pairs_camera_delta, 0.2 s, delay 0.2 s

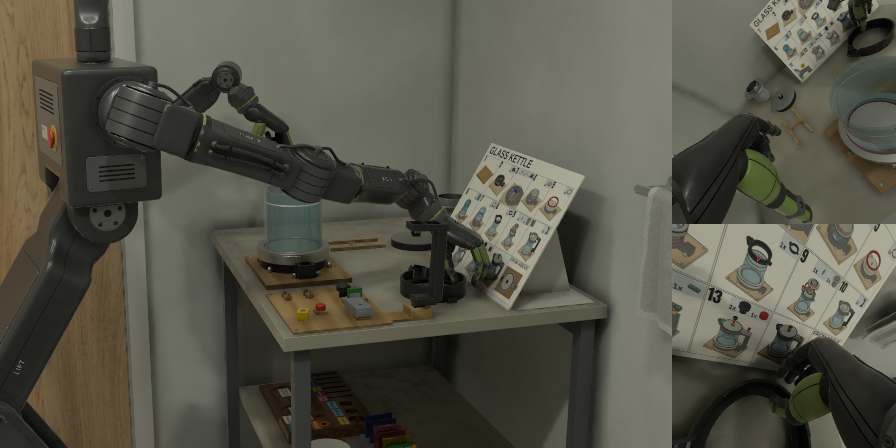R 268 111 2016, 7 97 24, 99 -3 -16, 24, tips 15 27 124, 21 66 125, 4 66 125, -13 67 122, -28 69 109. L -152 -148 2294, -3 97 25, -99 1 -12, 72, tips 16 12 123, 15 -105 124, 6 -44 74, -10 -40 66, -21 -39 59. Base. Camera 623, 0 -97 -24

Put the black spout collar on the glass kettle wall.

R: position x=-1 y=+6 z=+2 rotation rx=-0.1 ry=+0.1 rz=-0.4 grip=-1 thumb thumb_x=+0 thumb_y=+2 thumb_z=+0 index index_x=+0 index_y=-2 index_z=+0 middle middle_x=+0 middle_y=-2 middle_z=+0 ring ring_x=+0 ring_y=-3 ring_z=+0 little little_x=+0 little_y=-3 little_z=+0 | L: rotation rx=+0.0 ry=+0.0 rz=-0.1 grip=-1 thumb thumb_x=+0 thumb_y=+0 thumb_z=+0 index index_x=+0 index_y=+0 index_z=+0 ring ring_x=+0 ring_y=+1 ring_z=+0 little little_x=+1 little_y=+0 little_z=-1 | base forward=+0 left=+0 turn_left=+0.0
